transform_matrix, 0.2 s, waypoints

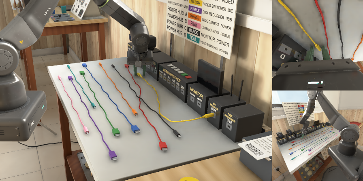R 546 354 18, -1 45 -89, -100 -1 0, 27. Camera 549 -1052 534, -1 92 -40, 100 1 0
matrix: 0.008 -1.000 -0.008 0.546 -0.891 -0.011 0.455 0.354 -0.455 0.003 -0.891 0.018; gripper: 0.027

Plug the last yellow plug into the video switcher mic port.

matrix: 0.010 -1.000 -0.010 0.546 -0.891 -0.014 0.454 0.354 -0.454 0.004 -0.891 0.018; gripper: 0.000
